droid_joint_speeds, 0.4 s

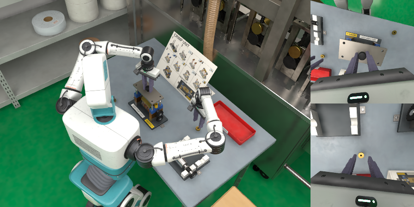R joints 99 49 -99 91 -85 88 -111, 505 -280 72, 0 0 -100, 47 88 0, 46. L joints 123 15 -105 85 122 -88 67, 452 38 213, 0 0 -100, -4 100 0, 29. Torso joints 338. Base. Camera -440 -624 1422, 53 36 -77, 57 -82 0

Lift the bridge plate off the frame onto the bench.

[0.20, -0.05, 0.09, 0.03, 0.13, 0.21, 0.76, 0.22, 0.00, 0.00, 0.00, 0.00, 0.00, 0.00, 0.00, 1.00, 0.001, 0.000, 0.000, 0.000]
